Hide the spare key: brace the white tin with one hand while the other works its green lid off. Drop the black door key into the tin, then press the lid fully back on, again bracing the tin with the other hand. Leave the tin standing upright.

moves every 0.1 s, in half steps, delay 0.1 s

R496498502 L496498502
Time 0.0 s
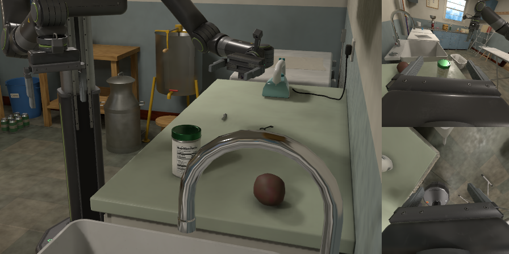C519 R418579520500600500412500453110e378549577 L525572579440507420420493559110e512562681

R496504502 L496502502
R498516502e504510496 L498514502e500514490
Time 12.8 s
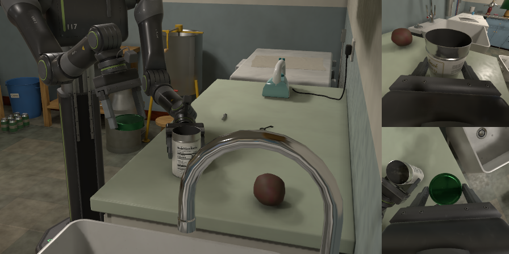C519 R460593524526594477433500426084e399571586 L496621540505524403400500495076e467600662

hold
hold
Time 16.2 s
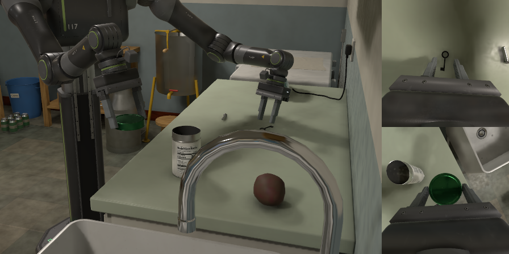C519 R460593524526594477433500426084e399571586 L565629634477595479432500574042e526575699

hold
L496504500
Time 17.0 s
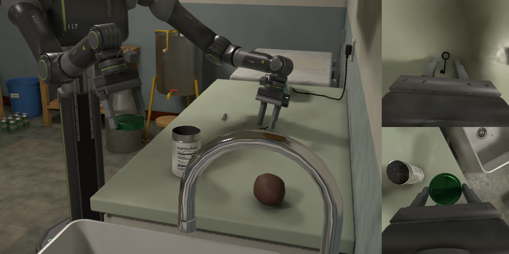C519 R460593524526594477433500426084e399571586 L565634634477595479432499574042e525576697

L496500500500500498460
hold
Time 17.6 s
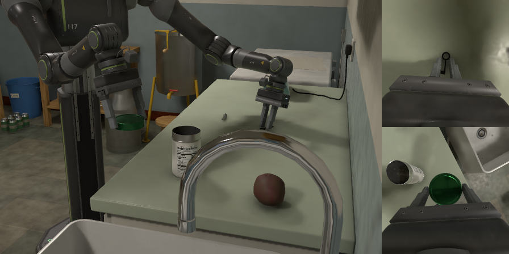C519 R460593524526594477433500426084e399571586 L565635634477595480432500574020e525577697

hold
L496480500
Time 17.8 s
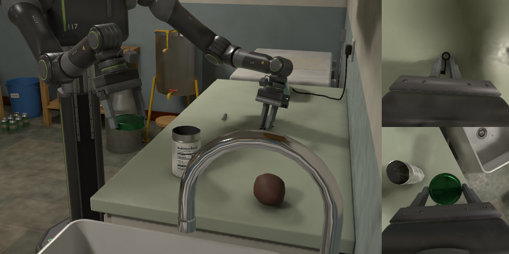C519 R460593524526594477433500426084e399571586 L565635634477595480432500574020e525577697

L492462496
L478450478498498500500
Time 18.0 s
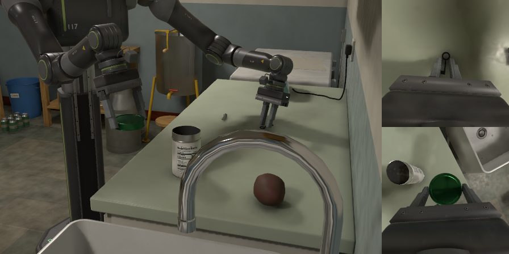C519 R460593524526594477433500426084e399571586 L565632634478595479432500574020e525576698

L461444455498496502500
L447446437498496502500
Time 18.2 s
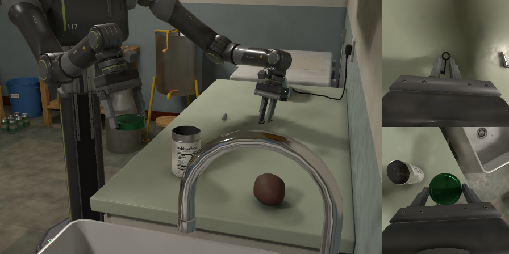C519 R460593525526594477433500426084e399571586 L560625629477595478431500572020e525576697

L438454425498496502500
L434460421496496504500
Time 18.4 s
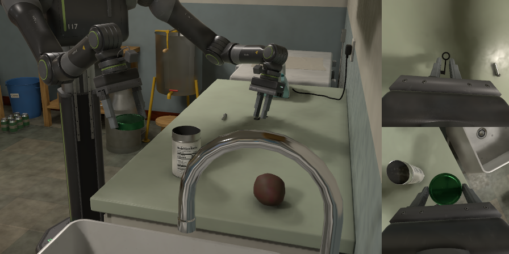C519 R460593524526594477433500426084e399571586 L556621623477595478430500572020e525576695

L436460419496496504500
L436462421498496502500
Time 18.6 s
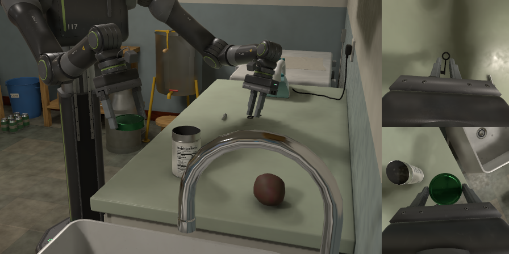C519 R460593524526594477433500426084e399571586 L547616611476594476429500570020e522579686

L434464421498496502500
L434466419496496502500
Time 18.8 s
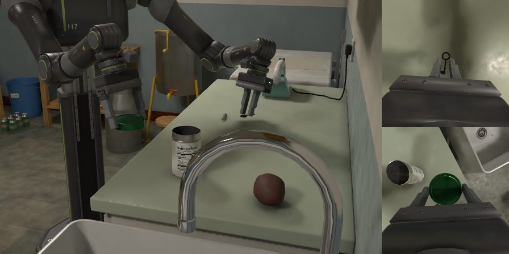C519 R460593524526594477433500426084e399571586 L542613604476594475428500569020e520579682

L434468419496496502500
L434470419496496504500
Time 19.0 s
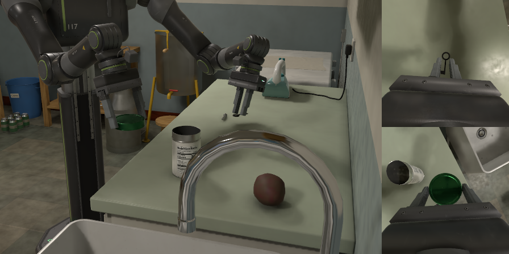C519 R460593524526594477433500426084e399571586 L533609593475593473427500568020e515581670

L434472419496496504500
L434474419498494502500
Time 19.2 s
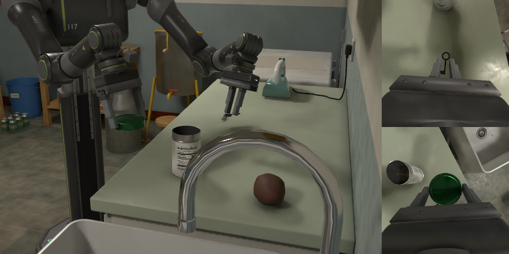C519 R460593524526594477433500426084e399571586 L528606586474592472426500567020e513581666

L434474419498494502500
L432476419496496502500
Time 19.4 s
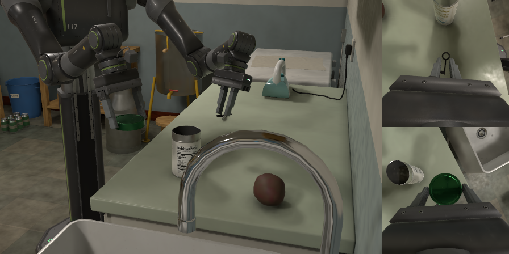C519 R460593524526594477433500426084e399571586 L521604576474592471424500565020e508580657

L432480419496496502500
L434480419496496502500
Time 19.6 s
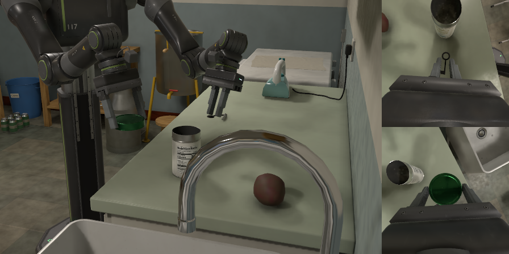C519 R460593524526594477433500426084e399571586 L511601565474591469423500564020e500578646

L434482419496496502500
L436484421496494502500
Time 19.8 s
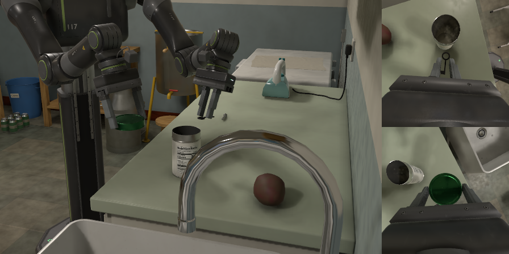C519 R460593524526594477433500426084e399571586 L504599555473591467422500563020e495574639

L442486429
L455490447498496500500
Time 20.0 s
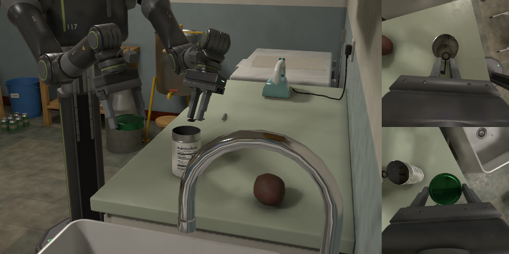C519 R460593524526594477433500426084e399571586 L498598547473590466421500561020e490571632

L471494467
L486496488
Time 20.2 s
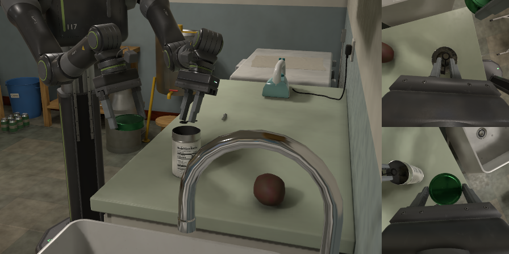C519 R460593524526594477433500426084e399571586 L494598543474590466420500561020e488568630

L496496498498500502500
hold
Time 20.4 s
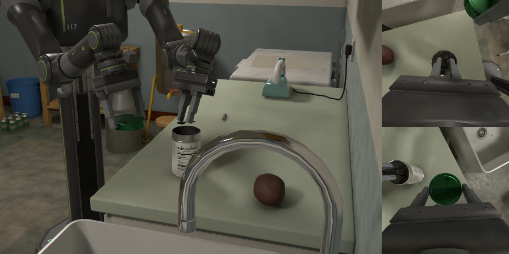C519 R460593524526594477433500426084e399571586 L494598542474590465420500560020e488568629

hold
L498498504
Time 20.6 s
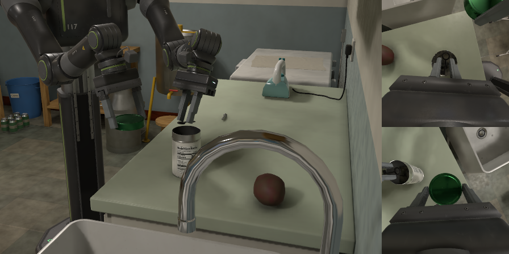C519 R460593524526594477433500426084e399571586 L494598542473590465420500560020e488568629

hold
L498504504
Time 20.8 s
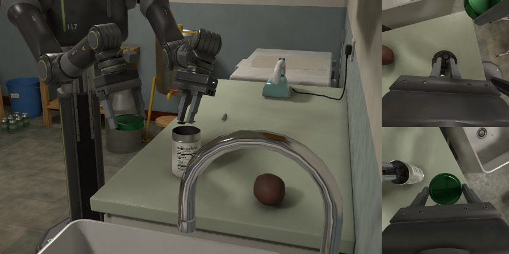C519 R460593524526594477433500426084e399571586 L494598542473590465420500561020e488568629

L498514504
L500526502
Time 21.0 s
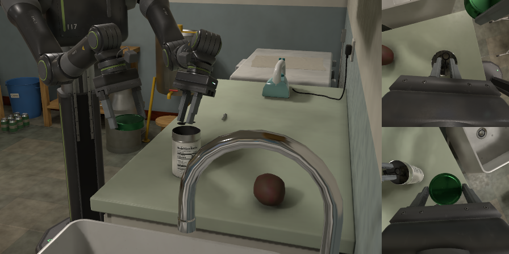C519 R460593524526594477433500426084e399571586 L494599542473590465420500560020e488569630

L500536502
L498538502
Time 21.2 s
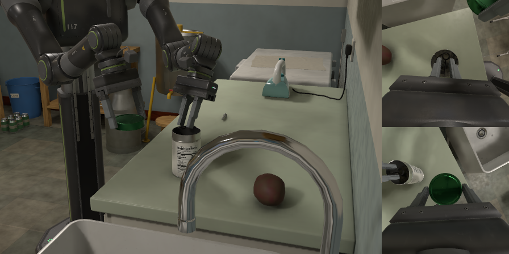C519 R460593524526594477433500426084e399571586 L494603542473590465420500561020e487569630

L498530502
L498518504500500498510
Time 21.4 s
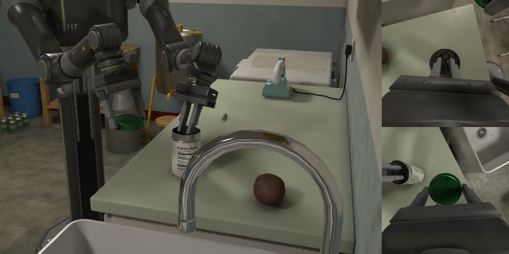C519 R460593524526594477433500426084e399571586 L494607542473590465420500561020e487570630

L498506504500500500509
L498500504500500500500
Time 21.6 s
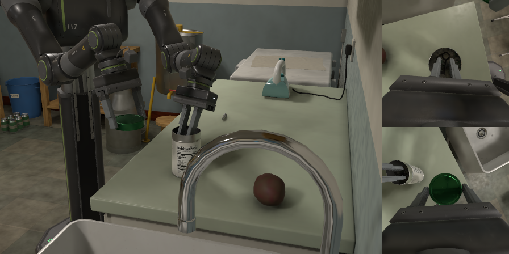C519 R460593524526594477433500426084e399571586 L494608542473590465420500561020e487571631

hold
hold
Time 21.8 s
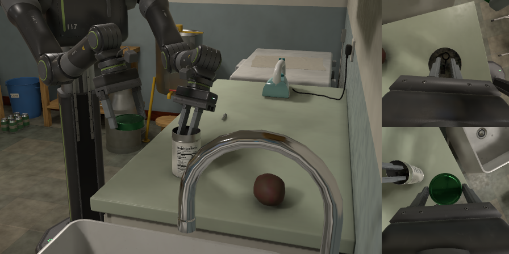C519 R460593524526594477433500426084e399571586 L494608542473590465420500561029e487571631

hold
hold
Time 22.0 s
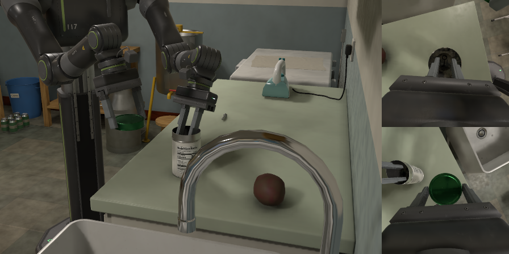C519 R460593524526594477433500426084e399571586 L494608542473590465420500561029e487571631

hold
hold
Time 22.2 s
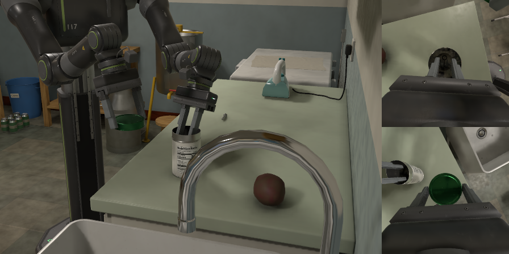C519 R460593524526594477433500426084e399571586 L494608542473590465420500561029e487571631

hold
hold
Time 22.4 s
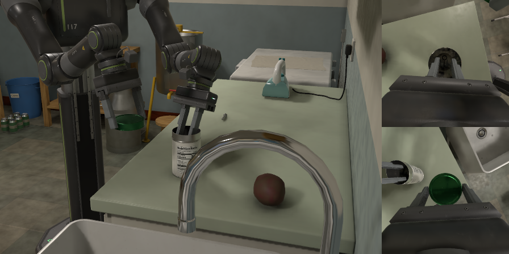C519 R460593524526594477433500426084e399571586 L494608542473590465420500561029e487571631

L500496504
hold
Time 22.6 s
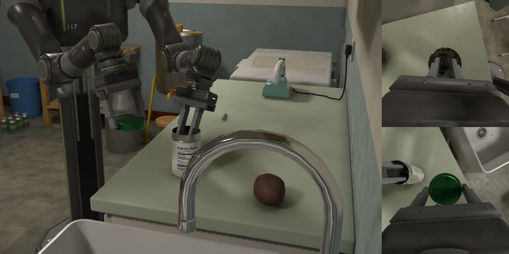C519 R460593524526594477433500426084e399571586 L494608542473590465420500561029e487571631

L498498504
hold
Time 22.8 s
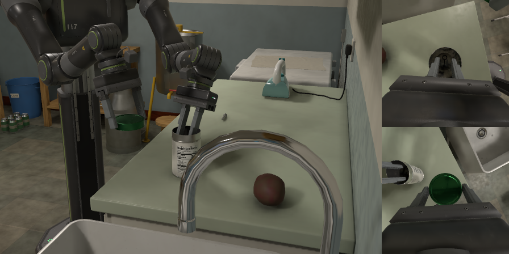C519 R460593524526594477433500426084e399571586 L495608542473590465420500561029e487571631

L498496502
L498480502
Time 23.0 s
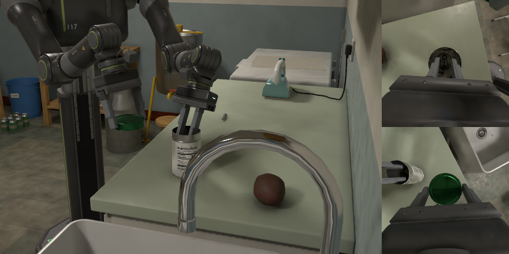C519 R460593524526594477433500426084e399571586 L494608542473590465420500561029e487571631

L496462504500500500540
L496444510494496502540
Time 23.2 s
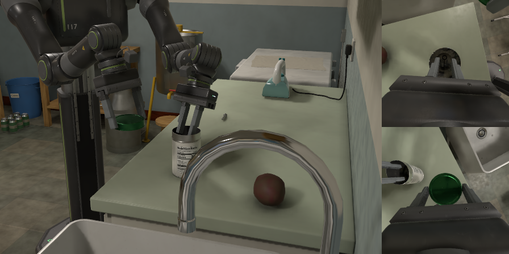C519 R460593524526594477433500426084e399571586 L494604542473590465420500561029e487570630

L496434518488492504540
L495448528482486506540
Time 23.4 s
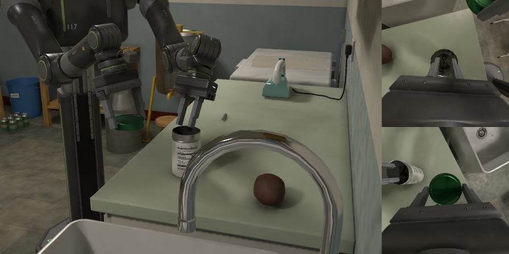C519 R460593524526594477433501426084e399571586 L494597544473588460419502558031e488572633

L495466536476480507540
L495484536472478509540
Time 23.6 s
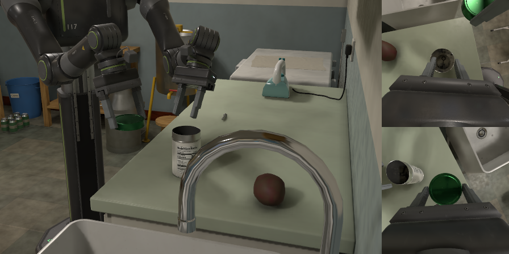C519 R460593524526594477433500426084e399571586 L494594546474585453416504553053e488575635

L495492532470478509540
L497500528472478509536
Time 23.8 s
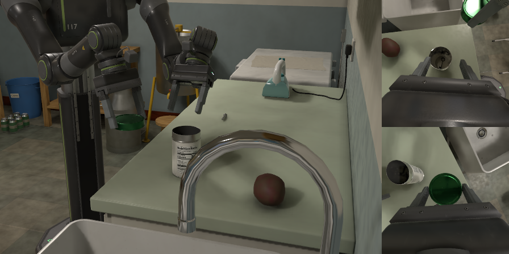C519 R460593524526594477433500426084e399571586 L493593550476578442411506545081e487582642

L497508526472478509500
L498516522470478509500
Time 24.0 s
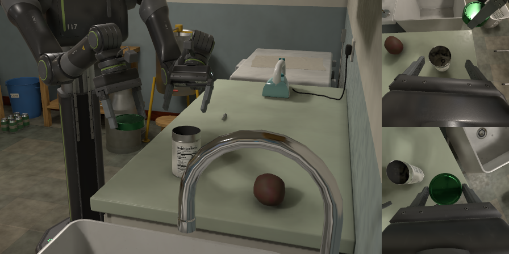C519 R460593524526594477433500426084e399571586 L493593554480568430406508534110e483592653

L498522518470478509500
L500530516472478509500
